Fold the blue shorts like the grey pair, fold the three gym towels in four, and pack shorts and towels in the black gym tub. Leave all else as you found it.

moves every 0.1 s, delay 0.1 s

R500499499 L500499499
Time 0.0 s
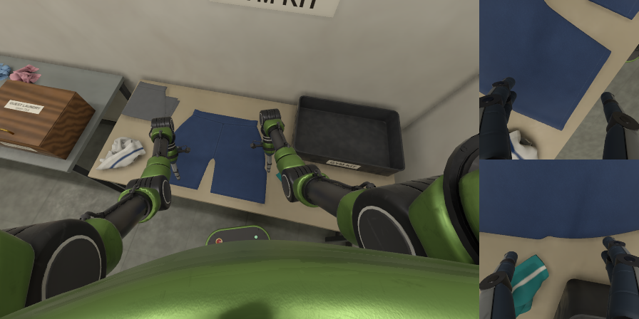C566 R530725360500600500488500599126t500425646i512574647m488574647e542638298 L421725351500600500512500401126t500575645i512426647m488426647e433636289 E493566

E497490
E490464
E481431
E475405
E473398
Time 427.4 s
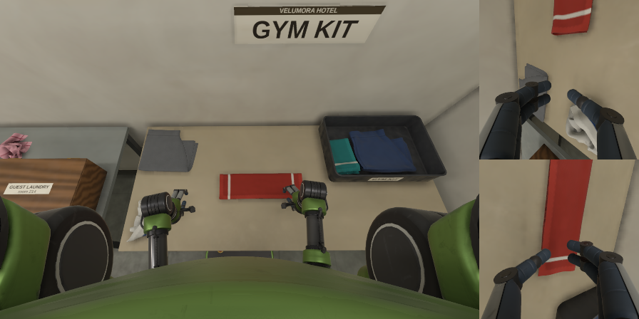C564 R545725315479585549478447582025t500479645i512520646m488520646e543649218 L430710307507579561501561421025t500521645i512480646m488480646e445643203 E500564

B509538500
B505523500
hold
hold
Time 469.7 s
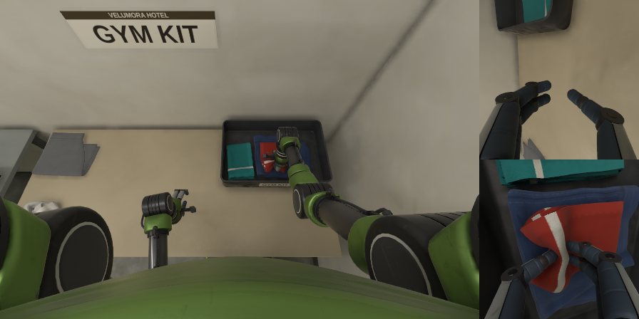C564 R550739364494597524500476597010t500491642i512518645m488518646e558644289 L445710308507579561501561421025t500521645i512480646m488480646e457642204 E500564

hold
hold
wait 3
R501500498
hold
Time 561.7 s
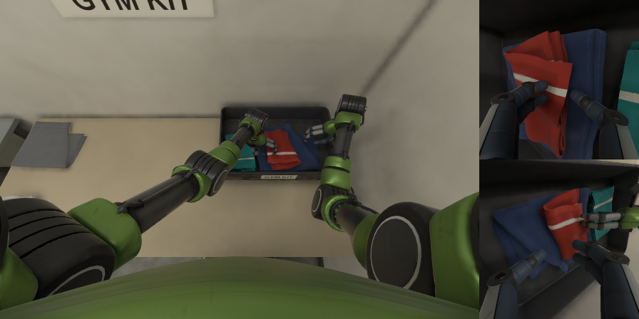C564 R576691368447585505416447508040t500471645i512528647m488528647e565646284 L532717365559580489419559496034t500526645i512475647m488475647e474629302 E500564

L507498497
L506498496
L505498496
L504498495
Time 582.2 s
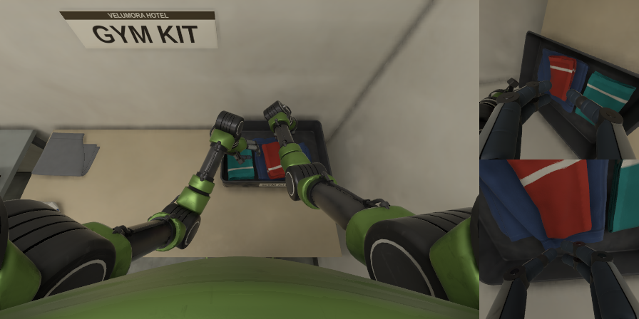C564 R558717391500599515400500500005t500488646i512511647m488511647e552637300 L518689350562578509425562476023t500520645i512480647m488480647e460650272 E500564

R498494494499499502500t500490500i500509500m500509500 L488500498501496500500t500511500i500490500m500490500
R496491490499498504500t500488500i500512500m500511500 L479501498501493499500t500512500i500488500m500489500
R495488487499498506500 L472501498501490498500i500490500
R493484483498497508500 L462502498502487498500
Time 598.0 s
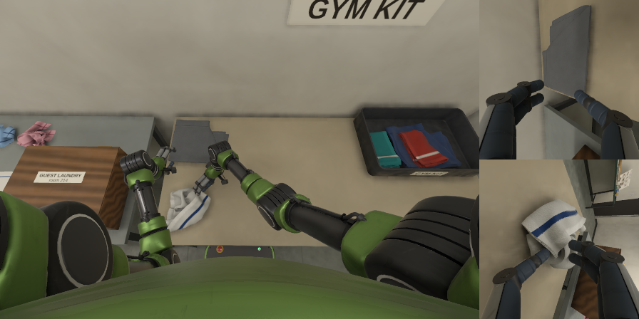C565 R457727317443557441460418459029t500476646i512523647m488522647e529646279 L426704347520564574489577437046t500532645i512469647m488469647e449657237 E500564

R499496496
R499495496
R499495495500501500500
R499496495
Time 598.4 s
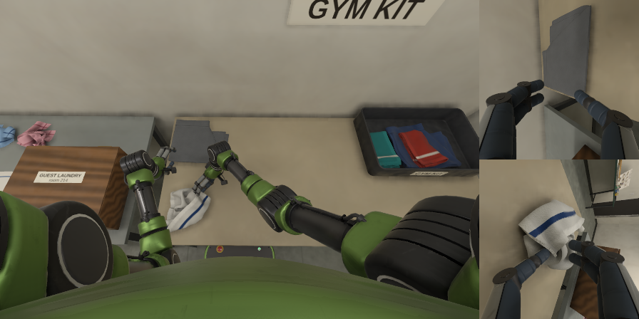C565 R456726316443557441460418459029t500476646i512523647m488522647e530647278 L426704347520564574489577437046t500532645i512469647m488469647e449657237 E500564

R499497496
R500498497
hold
hold
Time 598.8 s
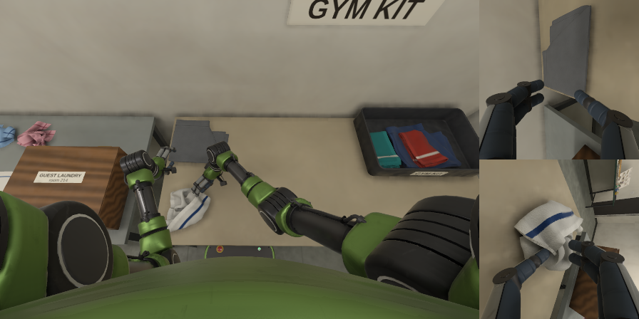C565 R456725315442557442459418460029t500476646i512523647m488522647e530647277 L426704347520564574489577437046t500532645i512469647m488469647e449657237 E500564

hold
R502499498
R503500497
R504501496
R504501496501500501500
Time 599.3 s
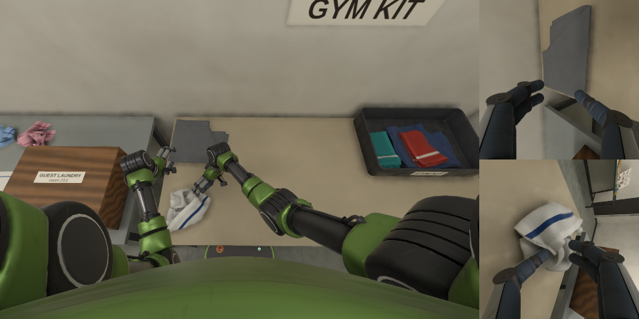C564 R455720319443557441460418459029t500476646i512523647m488522647e530643281 L424699352520564574489577437046t500532645i512469647m488469647e448652241 E500564

R504501496
R504501496
R503500497500499500500
R502500498
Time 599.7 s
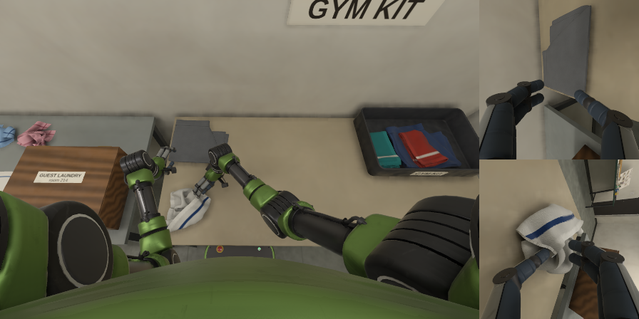C565 R457726313442557442460418459029t500476646i512523647m488522647e532649274 L426704347520564574489577437046t500532645i512469647m488469647e449657237 E500564

hold
hold
hold
R500499499502500499500
R500500498503500497500
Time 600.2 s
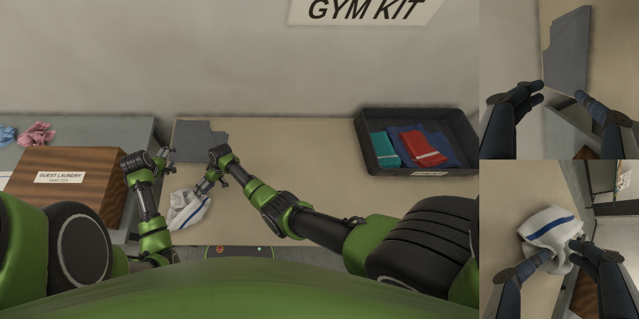C565 R457726313443557442460418459029t500476646i512523647m488522647e532649275 L426704347520564574489577437046t500532645i512469647m488469647e449657237 E500564

R500500497505499495500
R500501497506499494500
R499501497507498493500
R499501497507498493500
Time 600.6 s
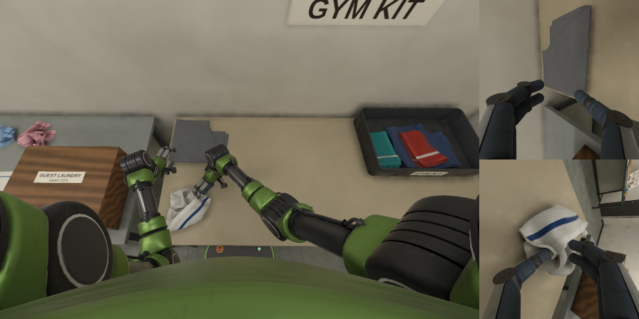C565 R457727313447564445456423454029t500476646i512523647m488522647e532649273 L426704347520564574489577437046t500532645i512469647m488469647e448657237 E500564

R499501497506499494500
R499500497505499495500
hold
hold
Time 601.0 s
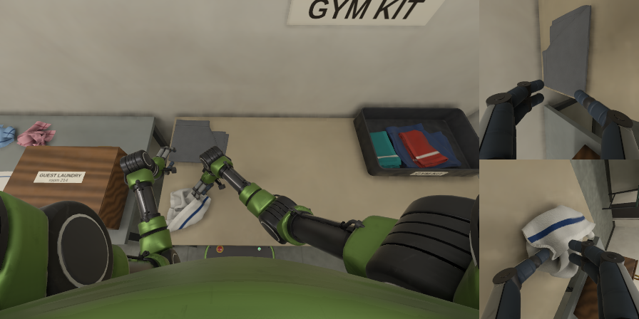C565 R457727312452571449451430448029t500476646i512523647m488522647e531650271 L426704347520564574489577437046t500532645i512469647m488469647e449657237 E500564

R501500499501500500500
hold
hold
R501499499
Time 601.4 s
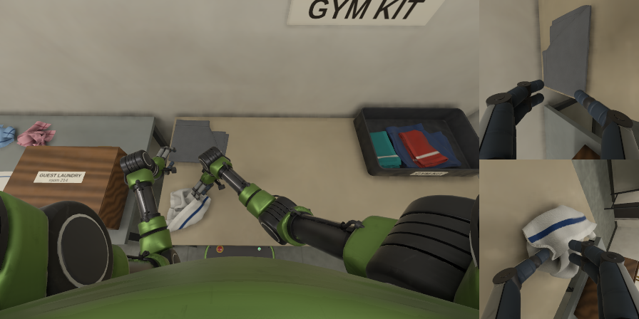C565 R457727312453572449451431447029t500476646i512523647m488522647e531650271 L426704347520564574489577437046t500532645i512469647m488469647e449657237 E500564

Rt500505500i500495500m500495500
Rt500506500m500494500
Rt500506500i500495500m500494500
Rt500506500i500494500m500494500
Rt500506500i500495500m500494500
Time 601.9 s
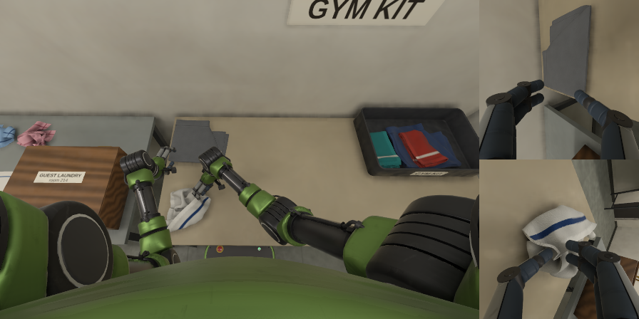C565 R457727312453572449451431447018t500482646i512518647m488516647e531650270 L426704347520564574489577437046t500532645i512469647m488469647e449657237 E500564

Rt500506500i500494500m500494500
Rt500506500i500494500m500494500
Rt500506500i500494500m500494500
Rt500506500i500494500m500493500
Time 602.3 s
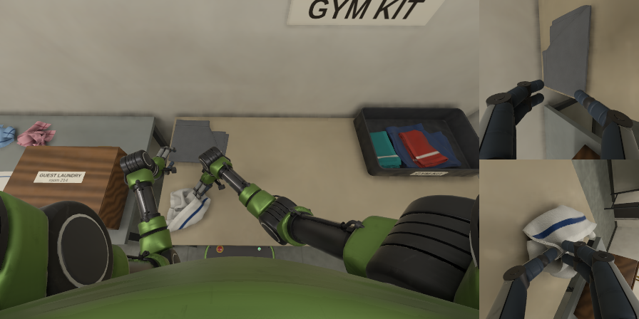C565 R457727312453572449451431447006t500488646i512512647m488511647e531650270 L426704347520564574489577437046t500532645i512469647m488469647e449657237 E500564

Rt500506499i500494499m500493499
Rt500506499i500494499m500493499
Rt500505499i500494499
Rt500502499i500494499
Rt500504498i500495499m500496498
Rt500516493i500489495m500487494
Rt500527484i500481489m500479488
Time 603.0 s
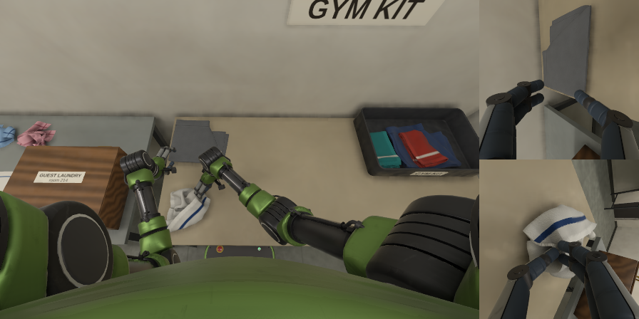C565 R457727312453572449451431447000t500491647i512506648m488505648e531650270 L426704347520564574489577437046t500532645i512469647m488469647e449657237 E500564

Rt500534476i500474484m500472483
Rt500532477i500475485
Rt500531479m500473484
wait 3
R501497499
R502494499
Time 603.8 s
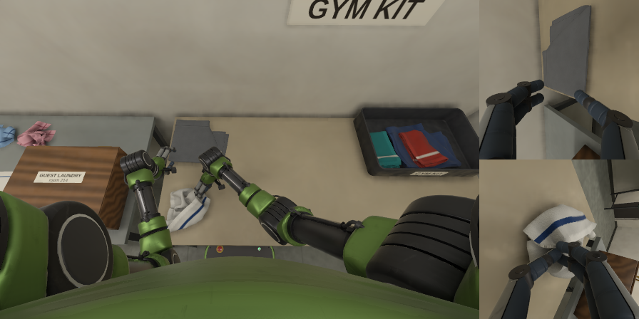C565 R457727312453572449451431447000t500495645i512504646m488502647e531650270 L426704347520564574489577437046t500532645i512469647m488469647e449657237 E500564

R502490500
R503488500
R502487500
R503488500
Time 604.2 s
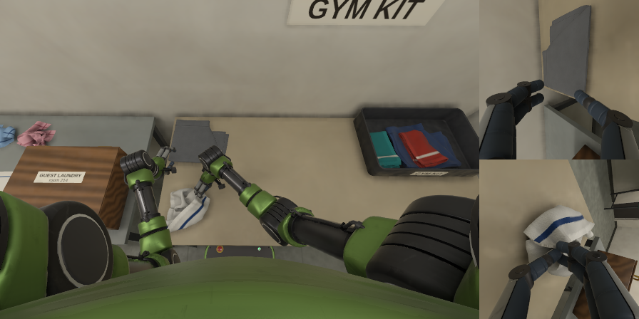C565 R457725312453572449451431447000t500495645i512504646m488502647e532650270 L426704347520564574489577437046t500532645i512469647m488469647e449657237 E500564

R502489500
R502490500
hold
hold
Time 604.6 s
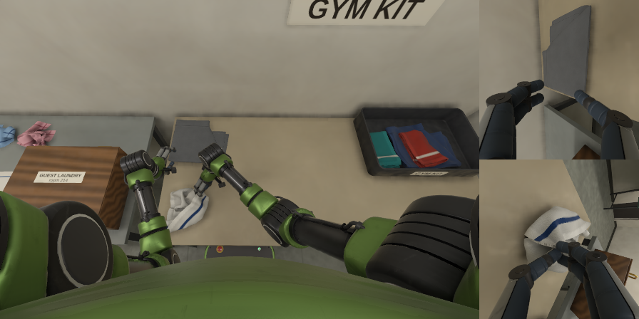C565 R457721313453572449451431447000t500495645i512504646m488502647e533651269 L426704347520564574489577437046t500532645i512469647m488469647e449657237 E500564

hold
R501499499
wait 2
R501494499e499494501 L501494499e500495501
R501486499e499486501 L501486499e500486501
R501476499e499478501 L501476499e500478501
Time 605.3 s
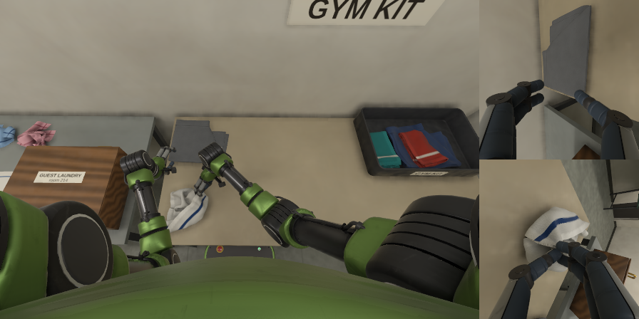C565 R458720313453572449451431447000t500495645i512504646m488502647e533651269 L426704347520564574489577437046t500532645i512469647m488469647e449657237 E500564

R501470499e500474500 L501470499e500474501
R501468499e500473500 L501468499e500473501
R501471499e500473501 L501470499e500473501
R501478499e499472502 L501477499e500473501
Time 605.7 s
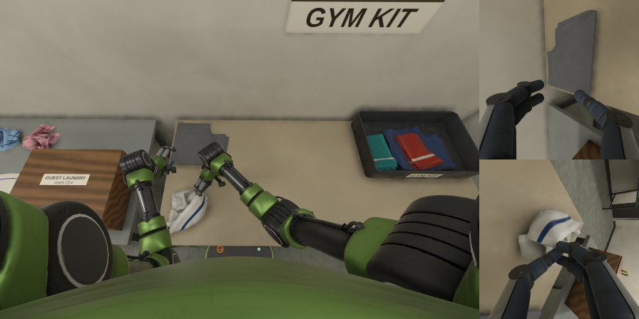C564 R456719317453572449451431447000t500495645i512504646m488500646e531651273 L423703352520564574489577437046t500532645i512469647m488469647e446657241 E500564

R501487499 L501486499
hold
hold
hold
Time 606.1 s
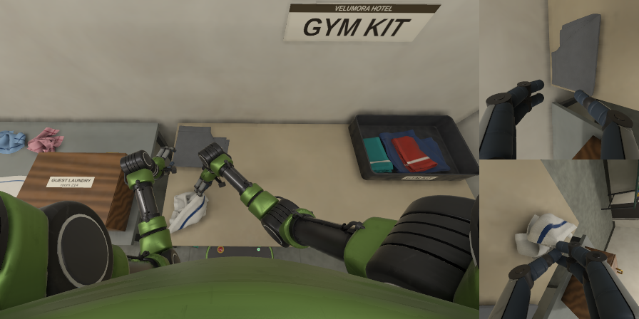C564 R457720314453572449451431447000t500495645i512504646m488500646e532650270 L425703349520564574488577437046t500532645i512469647m488469647e447656238 E500564

hold
L501499499
hold
B500499500
B500493500
B500481499
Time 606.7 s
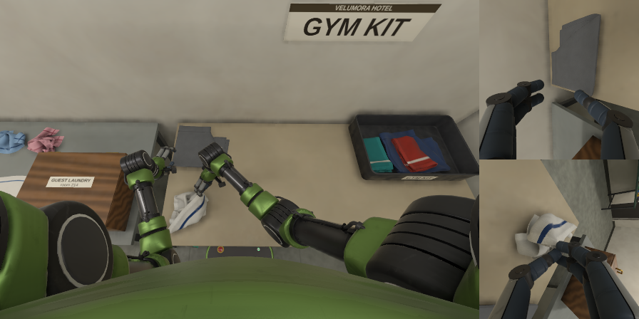C564 R457719314453572449451431447000t500495645i512504646m488500646e532650270 L425703349520564574489577437046t500532645i512469647m488469647e447656238 E500564

B500466499
B501453498
B501443498
B501438498
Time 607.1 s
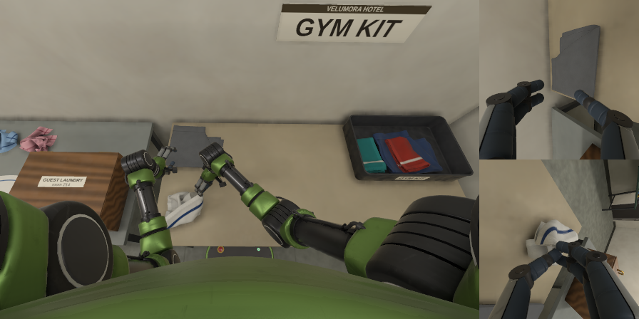C564 R464716316453572449451431447000t500495645i512504646m488500646e541647272 L432701351521564574489577437046t500532645i512469647m488469647e456653240 E500564

B500436498
B500438498
B500443498
B501451498
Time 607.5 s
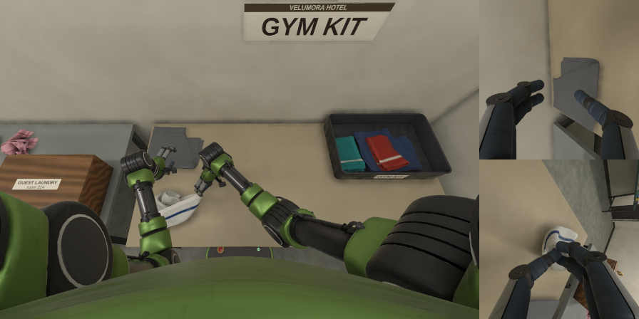C565 R455721312452572449451430447000t500495645i512504646m488500646e530652268 L423705347520564574488577437046t500532645i512469647m488469647e445658236 E500564

B501462498
B500476499
B500490500
hold
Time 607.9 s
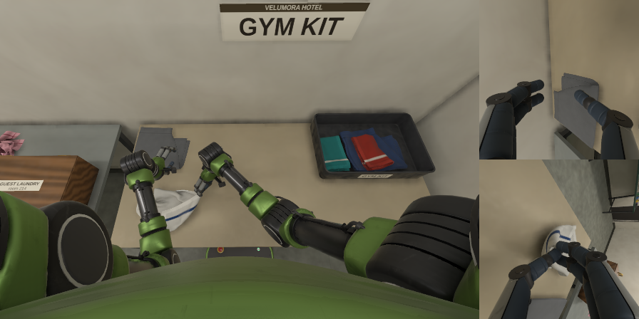C564 R456717315453572449452430446000t500495645i512504646m488500646e530647273 L423700350519564574489577437046t500532645i512469647m488469647e446654239 E500564

hold
hold
hold
hold
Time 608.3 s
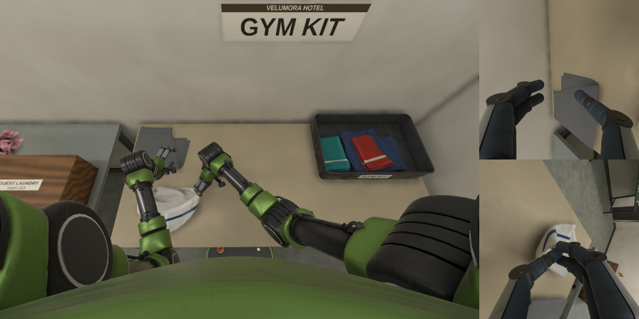C564 R456717315453572449452431446000t500495645i512504646m488500646e532647273 L423701350519564574490577437046t500532645i512469647m488469647e448654239 E500564

hold
hold
hold
hold
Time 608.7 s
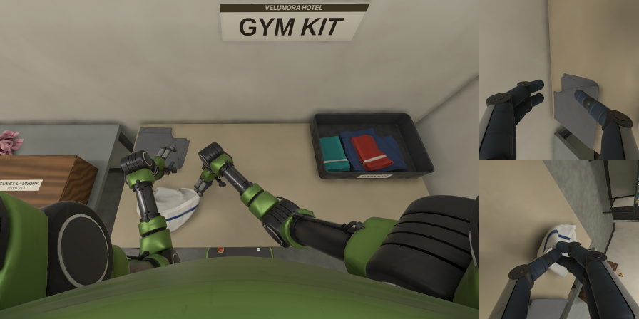C564 R456717315453572449452431446000t500495645i512504646m488500646e531647272 L423701350519564574489577437046t500532645i512469647m488469647e447654239 E500564

hold
hold
hold
hold
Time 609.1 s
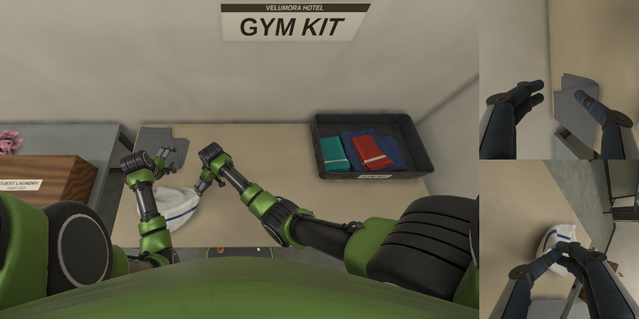C564 R456717315453572449452431446000t500495645i512504646m488500646e532647273 L423701350519564574490577437046t500532645i512469647m488469647e448654239 E500564

R504497499500502500500
R505494499500503500500
R508490499500506501500
R510487499500507501500
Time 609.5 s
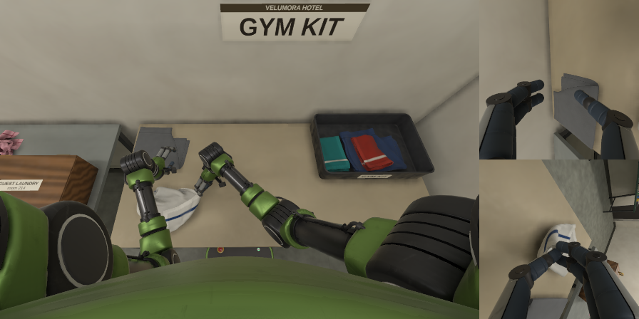C564 R456716315453572449451431447000t500495645i512504646m488500646e532648272 L423701350519564574489577437046t500532645i512469647m488469647e447654239 E500564

R512485500499509501500
R514483500499510501500
R516480500499512501500
R518477500499514502500
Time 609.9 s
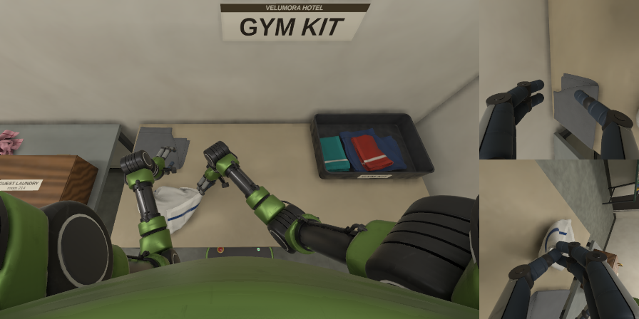C564 R460711316447571454447430453000t500495645i512504646m488500646e537650268 L423701350519564574489577437046t500532645i512469647m488469647e448654239 E500564

R519475501499515502500
R520473502499517502500
R521471503499518502500
R522470504498520502500
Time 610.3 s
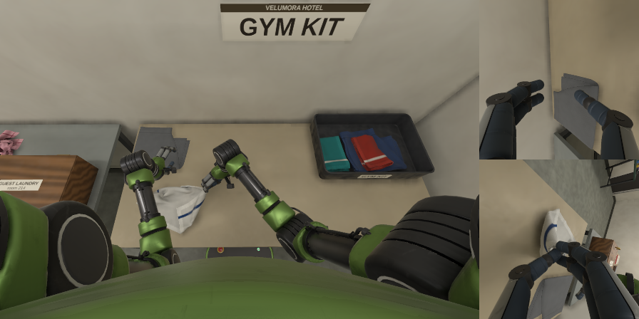C564 R465703317438570463441428463000t500495645i512504646m488500646e543652263 L423701350519564574489577437046t500532645i512469647m488469647e447654239 E500564

R521469504498521502500
R520469505499521502500
R518470505499521503500
R517471505500521504500
